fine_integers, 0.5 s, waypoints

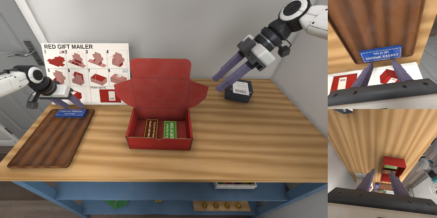R 604 -200 1069, 4 56 -83, -100 5 -1, 55. L 682 449 881, 40 -1 -92, 2 100 0, 69. Base. Head 0 44. Camera 152 0 1370, 72 0 -69, 0 -100 0
60357,-19990,106946,-18319,19148,5499,5537,68217,44931,88078,197,27273,-80,6923,0,0,0,7,7676

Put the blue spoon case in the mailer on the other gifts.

60342,-19986,106957,-18318,19147,5498,5537,61965,45101,88236,195,27245,-40,6923,-12,11,6,6,7670
